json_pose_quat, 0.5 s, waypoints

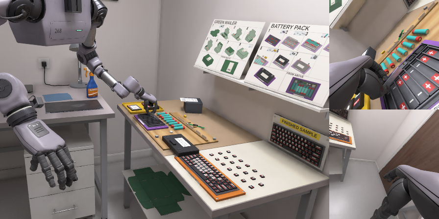R 419 -479 216, 0 0 -100, 100 0 0, 96, tips 15 -12 123, 26 105 124, 5 106 125, -16 106 122, -40 102 103. L 232 500 45, -2 19 -98, -74 -67 -11, 9, tips 15 -36 124, 22 -61 125, 5 -59 125, -12 -42 58, -28 -39 53. Base. Camera 879 -929 593, -35 88 -32, 92 38 6
{"right": {"position": [0.419, -0.479, 0.216], "rotation": [0.000, 0.707, 0.707, 0.000], "gripper": 0.096, "thumb": [0.015, -0.012, 0.123], "index": [0.026, 0.105, 0.124], "middle": [0.005, 0.106, 0.125], "ring": [-0.016, 0.106, 0.122], "little": [-0.040, 0.102, 0.103]}, "left": {"position": [0.232, 0.500, 0.045], "rotation": [0.083, -0.912, 0.399, 0.048], "gripper": 0.009, "thumb": [0.015, -0.036, 0.124], "index": [0.022, -0.061, 0.125], "middle": [0.005, -0.059, 0.125], "ring": [-0.012, -0.042, 0.058], "little": [-0.028, -0.039, 0.053]}, "base": [0.000, 0.000, 0.000]}

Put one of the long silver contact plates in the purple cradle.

{"left": {"position": [0.244, 0.492, 0.048], "rotation": [0.028, -0.925, 0.377, -0.037], "gripper": 0.016, "thumb": [0.015, -0.032, 0.124], "index": [0.022, -0.062, 0.125], "middle": [0.005, -0.062, 0.126], "ring": [-0.012, -0.040, 0.065], "little": [-0.028, -0.037, 0.059]}}
